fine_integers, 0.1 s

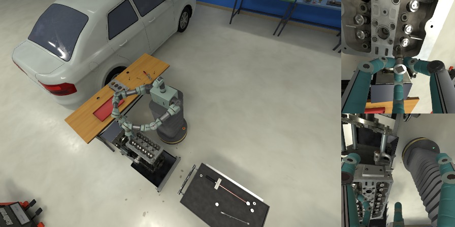R 507 -231 1033, -12 8 -99, -96 25 14, 142, tips 0 -82 146, 71 41 147, -71 41 147. L 611 -89 982, 19 1 -98, 75 65 15, 16, tips 0 19 145, 12 -6 144, -13 -6 144. Base. Camera 748 730 2515, -36 -34 -87, -57 82 -9
50704,-23087,103303,18804,-24486,-2197,14210,0,-8231,14636,7110,4087,14706,-7124,4123,14697,61068,-8865,98229,12486,26930,1351,1551,0,1896,14496,1247,-623,14401,-1283,-646,14424,0,0,0

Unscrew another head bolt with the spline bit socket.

50730,-23102,103293,18803,-24485,-2204,14210,0,-8252,14643,7031,4046,14713,-7119,4124,14700,61278,-8716,98066,11284,27470,1255,2160,0,-1409,12200,-1084,1739,12281,1358,1739,11937,-12,10,2
